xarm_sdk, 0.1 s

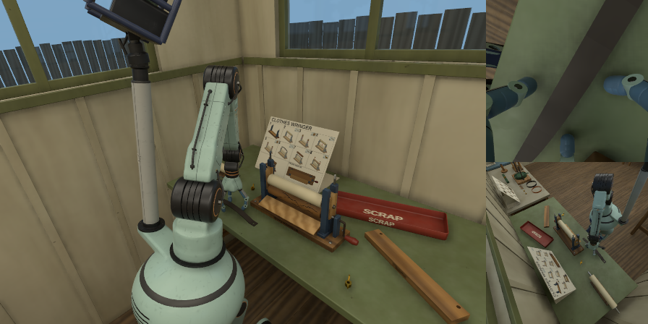R 251 237 15, -14 -1 -99, 99 -2 -14, 83, tips 0 -44 146, 44 26 142, -46 27 142. Base. Camera -347 -580 740, 57 68 -45, 74 -67 -8
arm.set_servo_cartesian([251.4, 237.4, 14.6, -171.9, 0.5, 88.9])
arm.set_gripper_position(495)
arm.move_thumb(0.0, -44.5, 146.3)
arm.move_index(43.9, 25.6, 142.0)
arm.move_middle(-45.6, 26.9, 142.4)
base.move(0.0, 0.0, 0.0)

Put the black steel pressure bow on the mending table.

arm.set_servo_cartesian([251.5, 237.4, 13.7, -171.8, 0.6, 88.9])
arm.set_gripper_position(546)
arm.move_thumb(0.0, -40.2, 146.5)
arm.move_index(51.8, 31.7, 140.9)
arm.move_middle(-46.6, 27.7, 143.6)
base.move(-0.1, 0.0, 0.0)
